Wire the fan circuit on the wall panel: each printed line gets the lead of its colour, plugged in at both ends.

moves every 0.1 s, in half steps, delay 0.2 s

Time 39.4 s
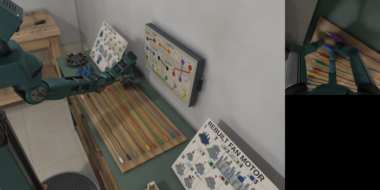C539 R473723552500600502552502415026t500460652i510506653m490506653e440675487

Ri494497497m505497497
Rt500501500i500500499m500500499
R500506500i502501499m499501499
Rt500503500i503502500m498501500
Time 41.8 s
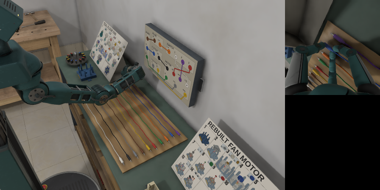C539 R473722552475587542545549425018t500469653i509505653m491505653e444686474

R500500497532500520500t500505500
R500500497532500520500t500505500
R500502500532500520500t500505500
R500500500529500520500t500505500
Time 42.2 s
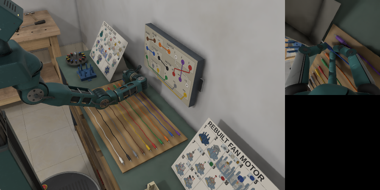C539 R473721552463571561537571440014t500475653i509505653m491505653e446688469

R502500499519500513500t500505500i498499499
Rt500505500
Rt500505500
R497500500500500500500t500506500
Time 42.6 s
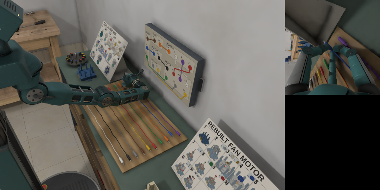C539 R473720552456554572528584453010t500481653i509505653m491505653e450683468

Rt500506500
Rt500503499i495497498m505497498
Rt500506496i489494494m511494494
R500498500t500510494i484491491m516491491
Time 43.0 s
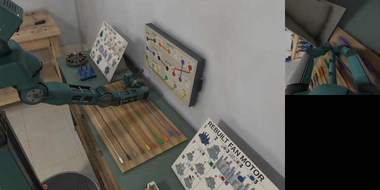C539 R472720552456554572528584454006t500487653i509505653m491505653e450684468

R499492498t500510495i483490490m517490490
R496484498
R493472495
R491468495
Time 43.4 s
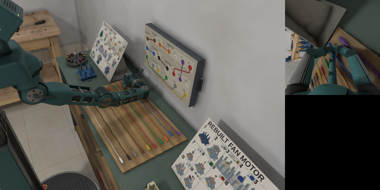C539 R472719552456554572528584453001t500491650i508504653m492505653e449685468

R492478496
R496492498
hold
hold
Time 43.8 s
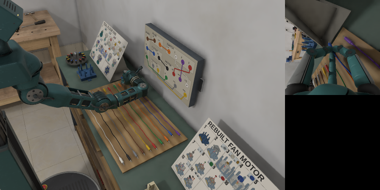C539 R471714551457555572528584453001t500491650i508504653m492505654e446691466

hold
hold
R500494500
R500482500e500480500
R500464500e500462500
